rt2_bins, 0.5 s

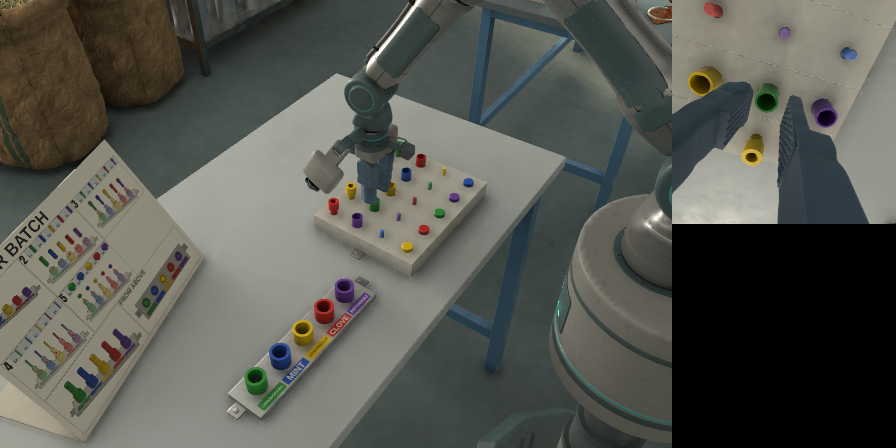R 570 -67 83, 0 0 -100, 25 97 0, 28. Base. Camera 220 849 929, 31 -66 -68, -92 -39 -4

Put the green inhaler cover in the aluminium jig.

0 128 126 117 128 128 128 177 128 128 128
